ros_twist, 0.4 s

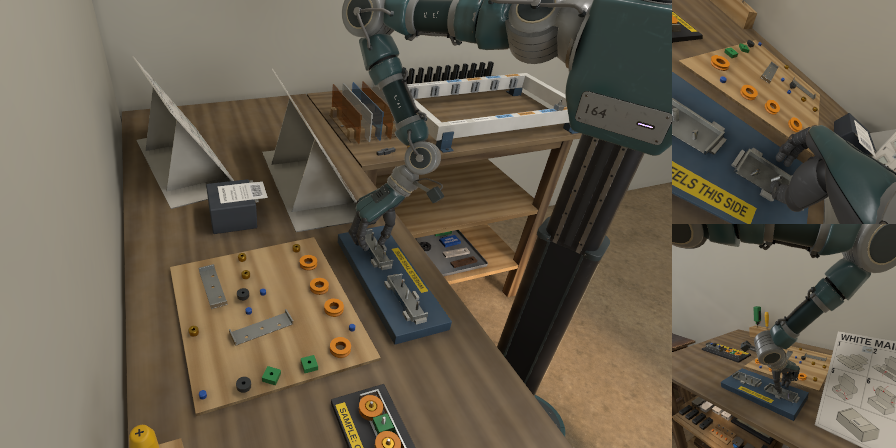R 233 -347 55, -1 0 -100, 85 -52 -1, 27, tips 15 26 124, 24 67 125, 7 68 125, -10 40 59, -21 39 54. Base. Camera 968 119 754, -63 -49 -60, -64 77 4

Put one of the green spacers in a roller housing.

twist: {linear: {x: 0.128, y: 0.041, z: 0.073}, angular: {x: 0.00, y: 0.00, z: 0.00}}
gripper: {position: 0.027}
thumb: {thumb_x: 0.000, thumb_y: 0.000, thumb_z: 0.000}
index: {index_x: 0.000, index_y: 0.002, index_z: 0.003}
middle: {middle_x: 0.000, middle_y: 0.000, middle_z: 0.000}
ring: {ring_x: -0.001, ring_y: 0.000, ring_z: 0.013}
little: {little_x: -0.002, little_y: 0.001, little_z: 0.012}
cmd_vel: {linear: {x: 0.000, y: 0.000}, angular: {z: 0.000}}
